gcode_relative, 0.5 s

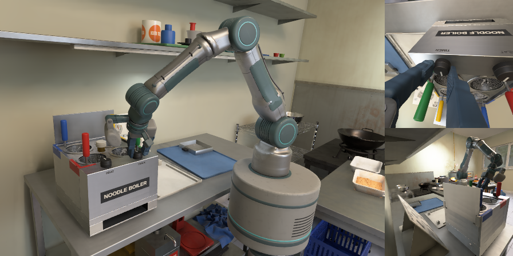R 204 530 257, 51 -5 -86, 10 100 0, 32. Base. Camera -630 805 602, 82 -51 -27, -51 -86 6

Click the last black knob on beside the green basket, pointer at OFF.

G91 G1 X0.0 Y-0.7 Z0.4 A-0.2 B0.0 C-0.1 S47.4
